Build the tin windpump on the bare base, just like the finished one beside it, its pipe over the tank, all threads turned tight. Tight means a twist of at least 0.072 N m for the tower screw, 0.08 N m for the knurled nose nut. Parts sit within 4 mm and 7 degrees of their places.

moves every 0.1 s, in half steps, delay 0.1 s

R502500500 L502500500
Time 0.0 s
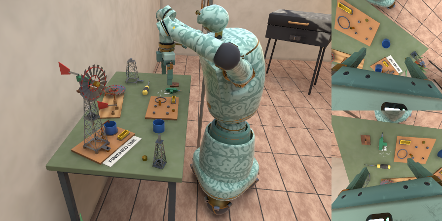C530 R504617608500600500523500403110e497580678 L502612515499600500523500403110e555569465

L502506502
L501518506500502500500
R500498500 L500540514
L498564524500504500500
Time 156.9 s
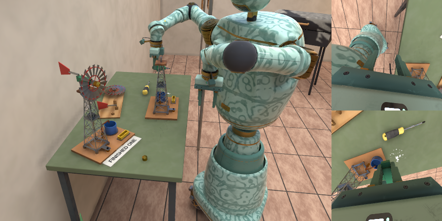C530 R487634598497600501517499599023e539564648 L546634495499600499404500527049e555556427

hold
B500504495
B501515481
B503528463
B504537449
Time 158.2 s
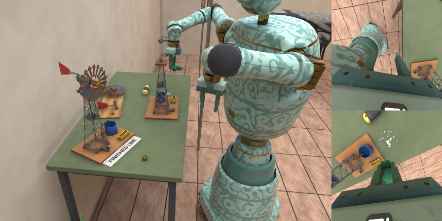C530 R510634601498600501536500593023e571564639 L548634488499600499411500546049e543556419

hold
hold
R501488492500496500500
R503474480498490500500
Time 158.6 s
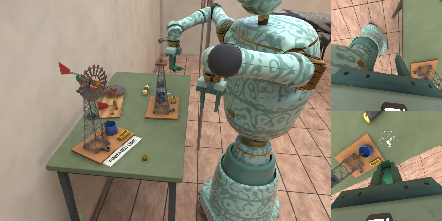C530 R510634600498600502536499593023e571564639 L548634487499600499411500545049e543556419

R504454462498480502500
R505436448495472503500
R505422436493466505500
R504416428488462508500
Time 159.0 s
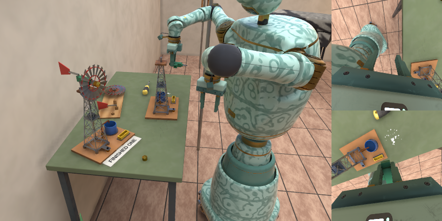C530 R511623592495600499520502598023e569563639 L548634487499600499411500545049e543556419

R501414423484458511500
R499412423482456513500e466520498
R496412420481454517500e452522494
R492414419480452519500e443524492
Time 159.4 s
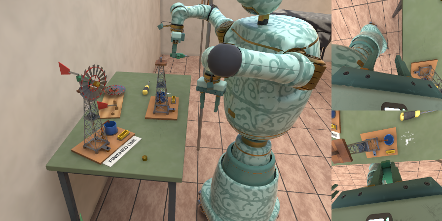C530 R512605576488598487489512599023e562567638 L548634487499600499411500545049e543556419

R490418417482450523500
R486418414481450527500
R484422414480448531500
R480428413482446535500
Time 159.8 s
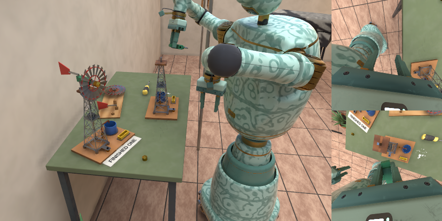C530 R510588559479593469453518586023e547571634 L548634487499600499411500545049e543556419

R476436415483446540500
R476444415485446542500
R476456415486450546500
R474466416487452551500
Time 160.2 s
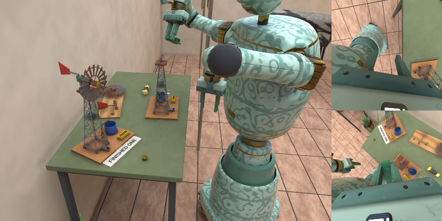C530 R505575542470581449420508559023e533572627 L548634487499600499411500545049e543556419

R473478418489454553500
R473490418491456553500 L502498498
R475506419490460555500 L504492490
R478518417492462559500 L506484477502498498500
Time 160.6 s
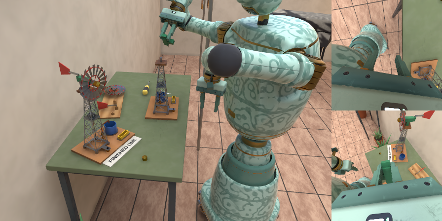C530 R500572525462564433408478531023e526577622 L548634487499600499411500545049e543556418

R478532417493466562500 L509468457503490496500
R480544415495468562500 L511454439503482496497
R482556416496472560500 L504440430503468496500
R488566419496476558500 L494432430503454494500
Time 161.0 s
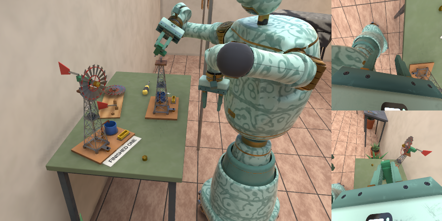C530 R495579507457543421421440511023e522587616 L549627477501600501407500537046e553550404

R495574424498482557500e486572463 L474430441503442492500
R502576429499484553500e496596453 L455432454501438492496
R506562442499488540500e519644436 L452448473499446494500
R503546460500492526500e553680416 L455466490499460496500
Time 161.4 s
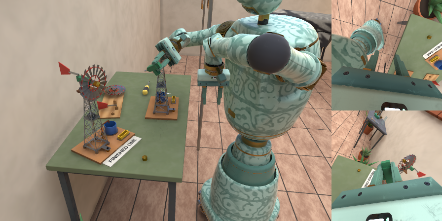C530 R494593492455523414448415504023e521608606 L543613465504600505400504497042e564541396

R499538471499498520500e582678401 L458476499498468498500
R500536474499498518500e599652395 L460476499498470498500
R501546468500498522500e612626391 L447478503498464498500
R503562458499498528500e606590417 L423476511498454498500
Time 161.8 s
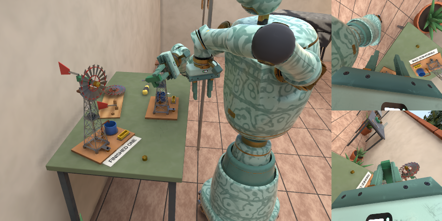C530 R493601486455515412462408504023e540640585 L534607465506600505404507473042e563538399

R503578448500498533500e583554453 L404480518496446499497
R506584444502496535500e566532469 L395486522494446501500
R510582445504496533500e563528464 L394498524493446503500
R511580447505496529500e560524458 L395508520493448505500
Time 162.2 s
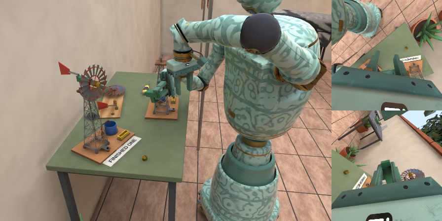C530 R493617475454505412484401503023e555649576 L513604469505600504421506439039e555535413

R510568455504498523500e547518463 L400520515493450507500e453528561
R507546471504500515500e531510475 L409532511495454507500e453544549
R505526485503500509500e517506485 L430544506495464505500e461550536
R503510492e507502493 L457550503497476504500e471548517
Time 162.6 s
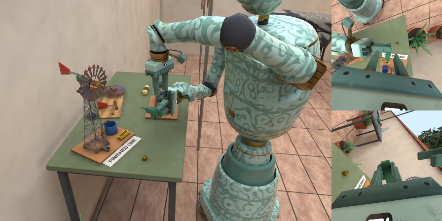C530 R494629467453501412499400500023e562652570 L493609472502600501447502415039e546543424

L478546500499488504500e481540503
L492534501499496504500e491528494
L500520500e494514497
L502508500
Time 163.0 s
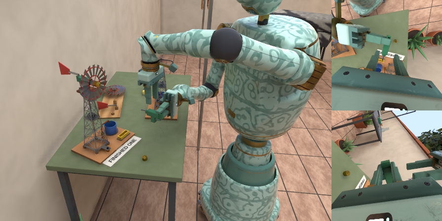C530 R494629466454501411500400499023e563651570 L489617472500600500454500411039e543549425

hold
hold
hold
hold
L502504502
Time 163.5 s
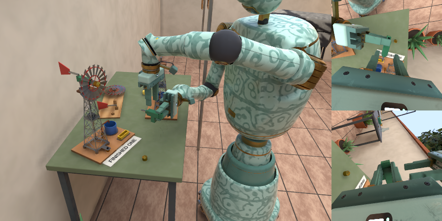C530 R494629466454501411500400499023e562651570 L489618472500600500454500411039e543549424

L500508502
L499516504
L499524504502500500500
L501530504
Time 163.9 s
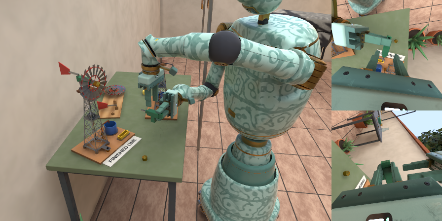C530 R494629466454501411500400499023e562651570 L489620472500600500454500411039e542551425

L501532504
L501534504500502500500
L500532502
L500528500
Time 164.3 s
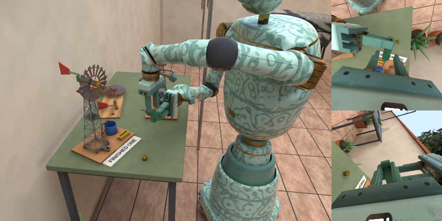C530 R494629466454501411500400499023e562651570 L489627473500600501453501412039e541555425

L502522500
L502516500
L502510500
hold
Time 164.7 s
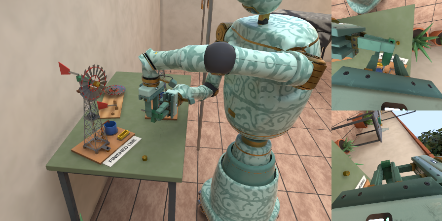C530 R494629466454501411500400500023e562651570 L489632473500600501453501412039e540558425

L500500500
L500498500500500500460
hold
hold
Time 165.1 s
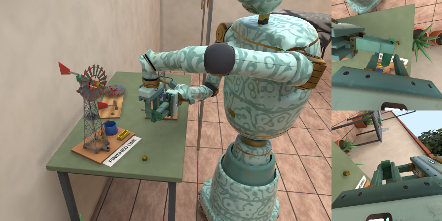C530 R494629466454501411500400500023e562651570 L489632473500600501453501412021e540558425

hold
hold
hold
R502500500500500500515
hold
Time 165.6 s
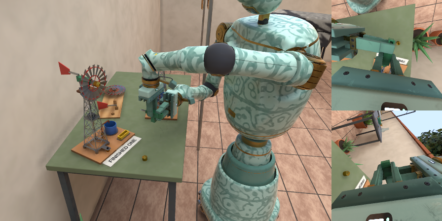C530 R494629466454500411500400500038e562651570 L489632473500600501453501412021e540558425

hold
hold
R501498504
R506498511
R512500522
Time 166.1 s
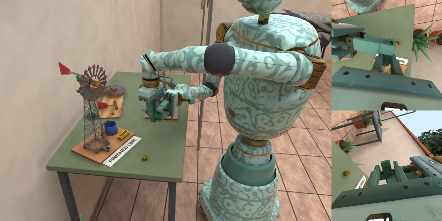C530 R495629467454500411500400500038e563651571 L489632473500600501453501412021e540558425

R521498534
R523498543
R524498547
R521500540
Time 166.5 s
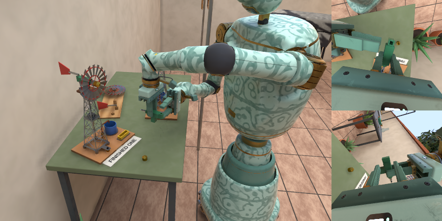C530 R499629476454501411500400499038e567650580 L489632473500600501453501412021e540558425

R516500527e515498529
R509496516e508502514 L503498496
R503490507e504502503 L506494487
R500482500e499502494 L515488472
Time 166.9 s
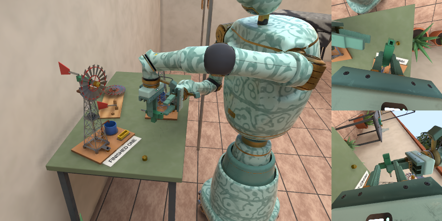C530 R501629480454500411500400500038e569650584 L489632472500600501453501412021e541557423

R500472498e498502489 L524480453
R502466498e496504487 L529478440
R502464500e494504487 L529476436e534474445
R500470500e494504487 L526480446
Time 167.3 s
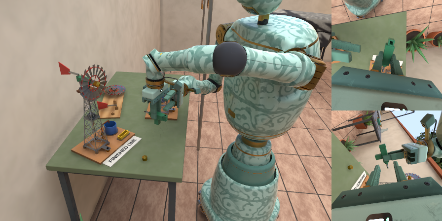C530 R502623480454501411500400499038e568651581 L494628460499600501453501412021e546553413

R500476500 L519484463
R500486500 L510490479
L505496493500500500500
hold
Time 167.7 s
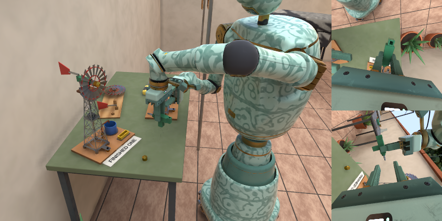C530 R501619480454500411500400499038e568651580 L497626455500600501453501412021e550551408

hold
hold
B503500507
B508500520
B513499535
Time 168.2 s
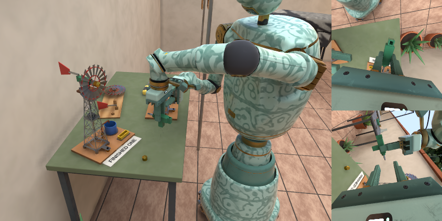C530 R501619478455500411500400500038e565651578 L497626454499600501454500411021e551551406

B518498547
B521498557
B524498563
B525498567
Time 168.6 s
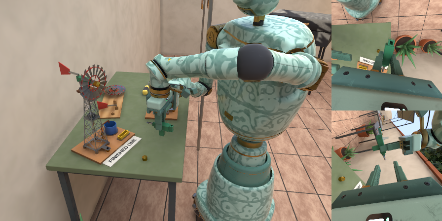C530 R499620460468500405500400500038e546651568 L498626435500600501468501405021e560551395

B525498567
B524499563
B521499555
B517498544
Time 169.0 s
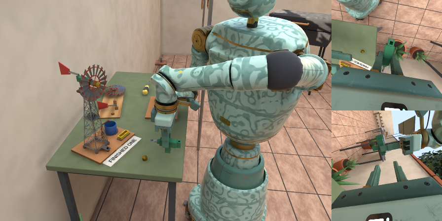C530 R501620437487500401500400500038e527651552 L505626412499600501486501401021e572551385

B512498531
B507499517
hold
hold
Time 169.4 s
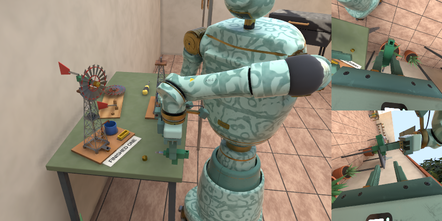C530 R502620427495500400500400500038e521651546 L508626403499600501494501400021e576551382

hold
hold
hold
hold
R500498500
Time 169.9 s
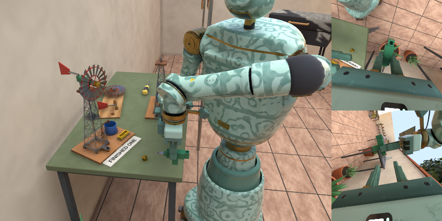C530 R502620428494500400500400500038e521651546 L508626403499600501494501400021e576551382

R492488499501500494500
R482476497503502484500
R466456494507502471500
R452438494511504459500
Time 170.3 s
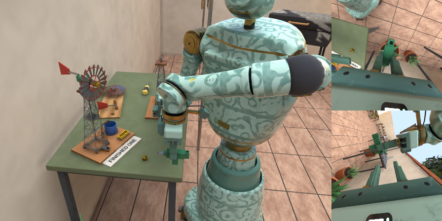C530 R499615427494503400489401497038e519651541 L508626403499600501494501400021e576551382

R444428496516506452500
R439424500521508449500
R438424508528510446500
R436426517530512444500e358416451
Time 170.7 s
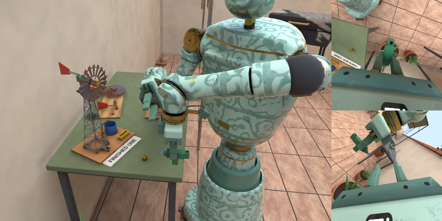C530 R486600427494520402454413484038e502645525 L508626403499600501494501400021e576551382

R432426527532516445500e346388486
R430426539532520445500e355368507
R431428549534522445500e378360526
R431432557534526445497e402360536
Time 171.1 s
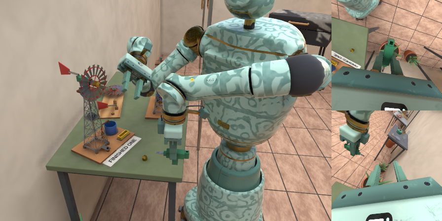C530 R473585434496545411421444475038e473619525 L508626403499600501494501400021e576551382

R432438567534530447500
R434446576535532449500
R439454585534534453500
R441464593534536455500
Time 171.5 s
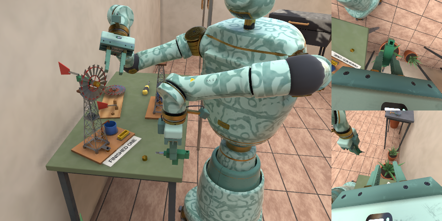C530 R459574449499568426403483486035e461595532 L508626403499600501494501400021e576551382

R444474600533538459500
R445484604533538463500
R451496609532540469500e504432580
R454506612531540473500e512438583
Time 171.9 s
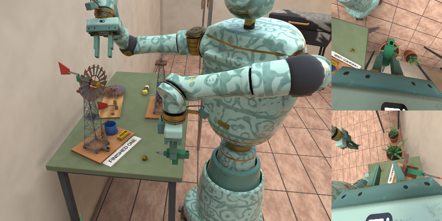C530 R447570471502583444401511513035e460580546 L508626403499600501494501400021e576551382

R458514613530538477500e519448580
R463522611530536479500e524458575
R467530610527536482500e528470574
R471536609527534486500e529478568
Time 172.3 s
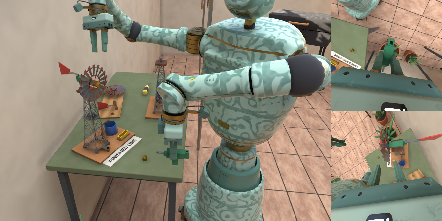C530 R439575494503593462411520542035e465571563 L508626403499600501494501400021e576551382

R473542607524534488500e530488562
R477542599522530490500
R487528563515518494500
R498510524
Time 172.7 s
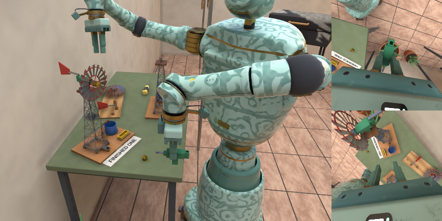C530 R434583513504597475424519562035e470570573 L508626403499600501494501400021e576551382

hold
hold
R500498500500500500500
hold
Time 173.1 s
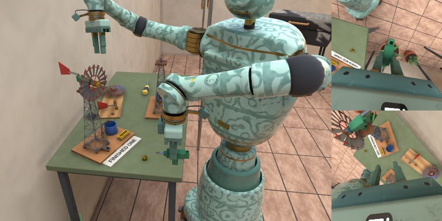C530 R434583513504597476424518562035e470570573 L508626403499600501494501400021e576551382

R496512522504506499500
R489534561513518496500
R484552593519528495500
R484558603519528495500
